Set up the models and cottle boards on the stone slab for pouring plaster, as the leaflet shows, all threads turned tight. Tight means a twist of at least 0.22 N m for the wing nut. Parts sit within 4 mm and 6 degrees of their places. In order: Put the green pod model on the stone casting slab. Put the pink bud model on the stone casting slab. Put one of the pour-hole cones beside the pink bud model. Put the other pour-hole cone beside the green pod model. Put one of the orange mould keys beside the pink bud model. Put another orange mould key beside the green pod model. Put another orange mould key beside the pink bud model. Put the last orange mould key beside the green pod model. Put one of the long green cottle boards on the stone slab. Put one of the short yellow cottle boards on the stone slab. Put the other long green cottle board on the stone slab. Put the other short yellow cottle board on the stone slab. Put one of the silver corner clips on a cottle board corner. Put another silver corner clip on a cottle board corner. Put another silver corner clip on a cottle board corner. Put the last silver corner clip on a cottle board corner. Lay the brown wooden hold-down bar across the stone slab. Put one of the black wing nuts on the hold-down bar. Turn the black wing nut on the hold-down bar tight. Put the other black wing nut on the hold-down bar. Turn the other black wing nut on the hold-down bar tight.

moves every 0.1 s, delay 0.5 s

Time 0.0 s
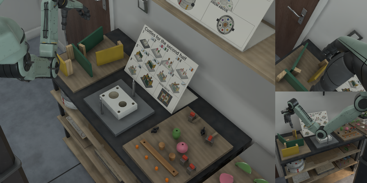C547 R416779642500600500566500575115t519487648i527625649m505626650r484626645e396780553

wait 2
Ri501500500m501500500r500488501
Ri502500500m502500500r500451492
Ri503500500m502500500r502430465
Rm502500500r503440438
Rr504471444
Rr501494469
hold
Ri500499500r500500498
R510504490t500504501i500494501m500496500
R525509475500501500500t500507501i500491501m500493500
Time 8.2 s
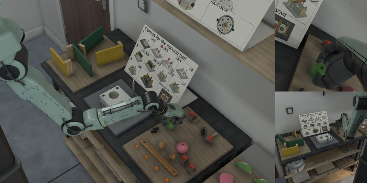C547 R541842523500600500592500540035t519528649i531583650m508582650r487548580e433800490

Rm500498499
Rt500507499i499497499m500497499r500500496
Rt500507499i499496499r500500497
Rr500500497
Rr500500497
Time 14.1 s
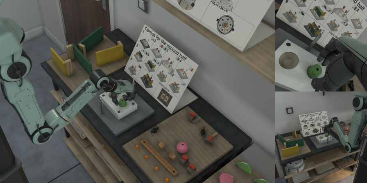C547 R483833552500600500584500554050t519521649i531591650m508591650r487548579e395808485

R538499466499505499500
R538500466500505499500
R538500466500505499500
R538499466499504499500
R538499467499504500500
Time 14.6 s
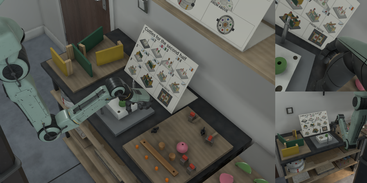C547 R504831535499600500588501548065t519514649i531598650m508598650r487548579e405808488

R538500467500505500500
R538500466500505499500
R537499466499504499500
R537499467499504499500
R536500469499504499500
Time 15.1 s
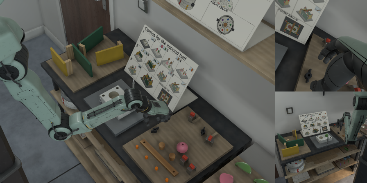C547 R525831516499600500591501541065t519514649i531598650m508598650r487548579e419805487

R529504475499503499500
R520508483
R509506491500501499500
R502501498
hold
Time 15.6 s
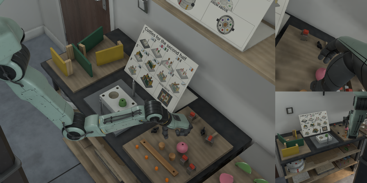C547 R546831497499600500594501533065t519514649i531598650m508598650r487548579e436799483

hold
hold
hold
R500509500
R500517500
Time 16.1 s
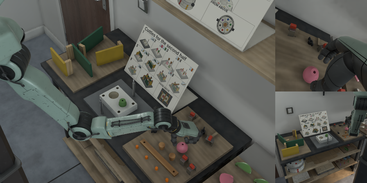C547 R554833490499600500595501531065t519514649i531598650m508598650r487548579e443795480

R500519501
R500515501
R500512500
R500509500
R499505500
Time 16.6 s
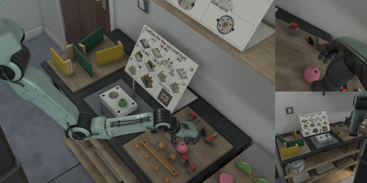C547 R554836490499600500595500531065t519514649i531598650m508599650r487548579e443795480

hold
R500500500
Rt500503500i500498500m500498500
Rt500506500i500495500m500495500
hold
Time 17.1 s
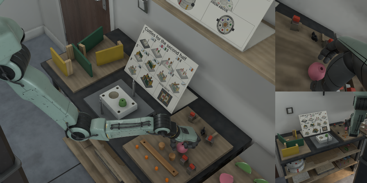C547 R554844491499600500595500531065t519514649i531598650m508599650r487548579e442796480

Rt500505500i500495500m500495500
Rt500504500i500495500m500495500
Ri500495500m500495500
Rt500504500i500495500m500495500
Rt500504500i500495500m500495500
Rt500499500i500495500m500495500
Rt500502500i500499500m500499500
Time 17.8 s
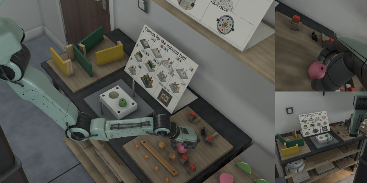C547 R554844491500600500595500531055t519519649i531593650m508593650r487548579e441796480

Rt501507499i499499500m500499499r500501498
Rt501513498i499498499m500498499r500500496
hold
Ri500494499m500494499r500500497
Rr500500497
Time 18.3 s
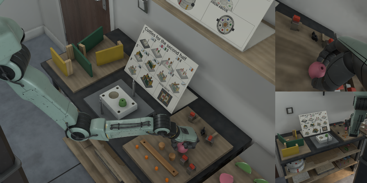C547 R554844491500600500595500531046t519522649i531587650m508587650r487548579e441796480

Rr500500497
Ri499494499r500500497
R500499500t500511498r500501497
R500495500
R500489500r500501497
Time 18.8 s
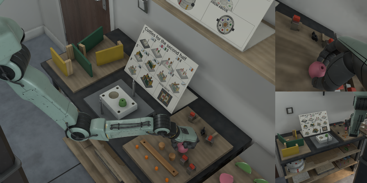C547 R554844491500600500595500531044t519524649i531588650m508588650r487548575e441796480

R500477500500499500500
R498467502
R490463510500498500500m500494498r500502499
R480465520500497500500
R471474528500496500500
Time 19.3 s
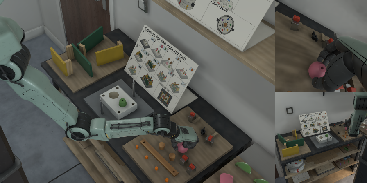C547 R554842491500600500595500531044t519524648i531587650m508587650r487549570e442796480

R465484533500496501500
R463492535500496501500
R464497535500496501500
R463499536500495501500
R463500536500495501500
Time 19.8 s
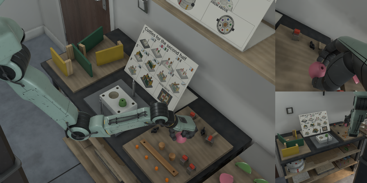C547 R550826495501600500594499534044t519524648i531587650m508587650r487551568e441796481

R463501535501496501500
R462501536501496501500
R462500536500495501500
R463500535500495501500
R464500535501495501500
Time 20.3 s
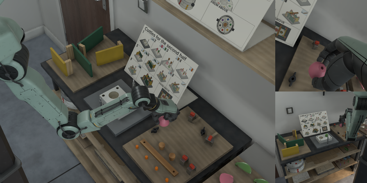C547 R530821514501600499591499541044t519524648i531587650m508587650r487552568e427802487

R463500535501495501500
R463500535500496501500
R463500535500496501500
R464500535501495501500
R464500535501496500500
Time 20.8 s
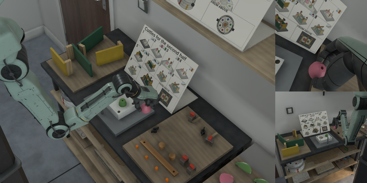C547 R509822533501600499588500548044t519524648i531587650m508587650r487552568e413806490

R464502535500496500500
R465504533500496501500
R470512528501497501500
R478519521501497501500
R488521511
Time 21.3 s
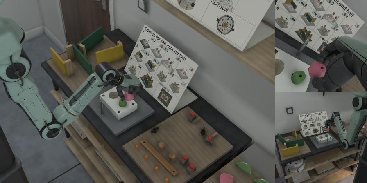C547 R488822553500600500583500556044t519524648i531587650m508587650r487552568e404807491

R496520503
R500512499501499500500
hold
hold
hold
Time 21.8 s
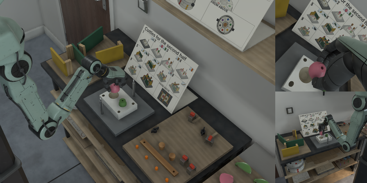C547 R471827569500600499580500561044t519524648i531587650m508587650r487552568e399808490

R500503500
R499506499
R499507499
R499508500
R500509500
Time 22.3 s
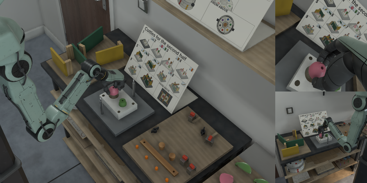C547 R470832570500600500579500561044t519524648i531587650m508587650r487552568e397808488

R500510500
R500508500
R500506500t502511498r499500499
hold
hold
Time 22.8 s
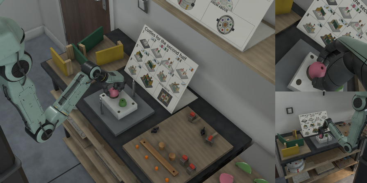C547 R470835570500600500579500562044t519524648i531587650m508587650r487552568e396808487

Rt501508499i500496499m500496499
Rt500503500i500499500m500499500
R500500500t499500500i500501500m500501500
Rt500499500
Ri500501500m500501500
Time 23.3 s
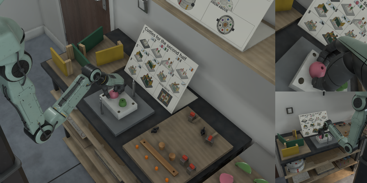C547 R470839570500600500579500562044t520523648i531587650m508587650r486552567e395808486

Rt500499500i500501500m500501500
Rt500497500i500503500m500503500
Rt500493500i500507500m500508500r501499504
Ri500507500r501497507
Rt500497500r501498509
Rr500498508
hold
R500498500r500500503
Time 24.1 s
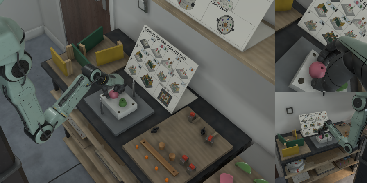C547 R470839570500600500579500562051t520520649i531590650m508590650r486552567e395808486

R500489499
R503479497500501500500t500502500i500498500m500498500r500500501
R513482484500505500500t500506500i500495500m500495500
R523490470500509500500t500509500i500491500m500491500
R529497462500512500500t500511500i500490500m500490500
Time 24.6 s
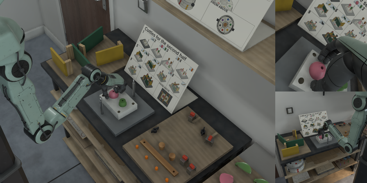C547 R470839570500600500579500562061t519516649i531596650m508596650r487548578e395808486

R532500459499514500500t500503500i499498500m500499500
R532501458499515500500t500498500i500499500m500499500
R532501459499516499500t499500500i500498500m500497500
R532501459499516499500t500499500i500499500m500499500
R532501459499516499500t500505499i500498499m500498499r500500499
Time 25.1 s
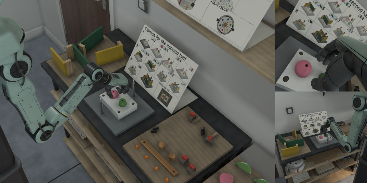C547 R477832561500600501584499554048t520522649i531589650m508589650r487548580e396808486

R533501459499517499500t500502500i500498500m500499500r500500501
R533501459499517499500t500501500i500499500m500499500r500500501
R532501459499517499500t500503500i500499500m500498500r500500499
R532501459499517499500t500501500m500499500r500500499
R533501459499516499500t500501500
